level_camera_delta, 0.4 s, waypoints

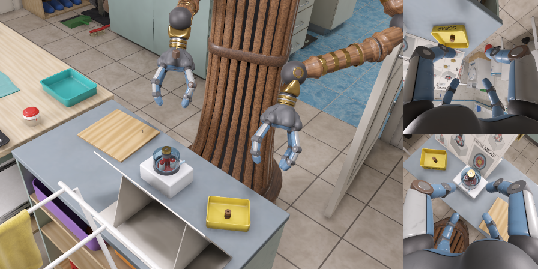R -57 821 1143, -6 78 -63, -71 41 57, 100, tips 0 -59 179, 60 0 178, 0 60 179, -60 0 179. L 265 879 927, -21 76 -61, 77 52 38, 99, tips 0 59 179, 60 0 179, 0 -60 179, -59 0 178. Camera 1069, 3 64 76, 100 -5 0

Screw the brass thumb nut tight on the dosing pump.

R500500502498499501499t500500500i500500500m500500500r500500500 L500501499t500500500i500500500m500499500r500500500
